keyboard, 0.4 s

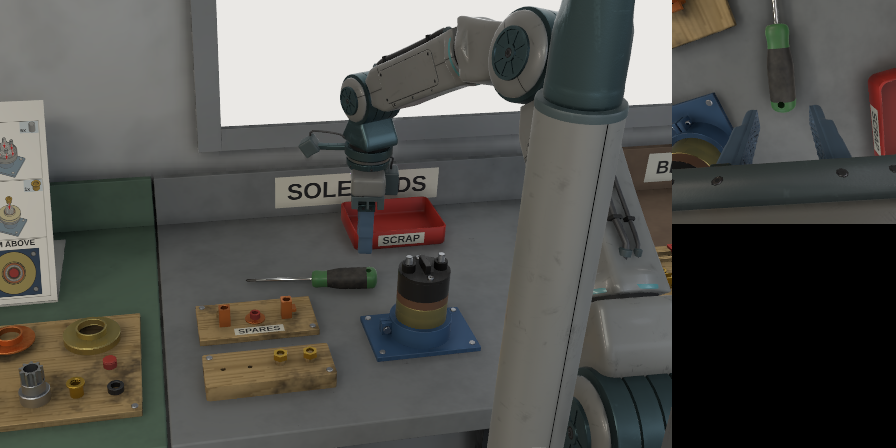R 60 641 1173, 0 100 0, 1 0 100, 47. Base. Camera 730, 1 47 88, 100 -3 0

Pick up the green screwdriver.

> f10
